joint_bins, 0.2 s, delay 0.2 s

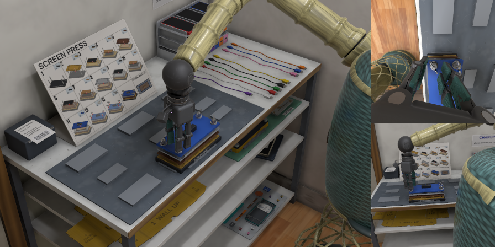R joints 119 7 71 100 -63 -72 26, 610 205 119, 0 0 -100, 85 -53 0, 33. Torso joints 491. Base. Camera 80 1346 1107, 33 -74 -59, -91 -40 0

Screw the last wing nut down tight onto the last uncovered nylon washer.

119 130 137 128 120 119 50 75 128 128 128 128
